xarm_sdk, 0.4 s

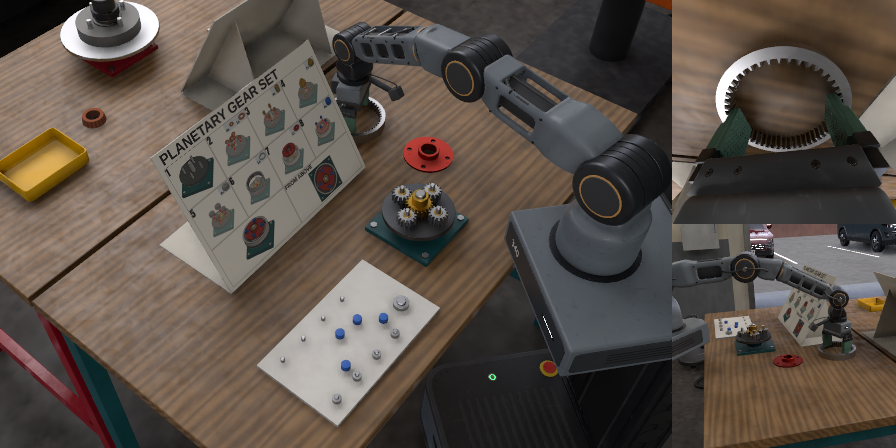R 384 -535 26, -1 0 -100, 45 89 0, 92. Base. Camera 653 771 1189, -11 -64 -76, -99 17 0
arm.set_servo_cartesian([384.5, -535.4, 26.2, 180.0, -0.5, 153.4])
arm.set_gripper_position(833)
base.move(0.0, 0.0, 0.0)

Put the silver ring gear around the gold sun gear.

arm.set_servo_cartesian([340.4, -521.0, 66.1, 180.2, 0.0, 160.2])
arm.set_gripper_position(847)
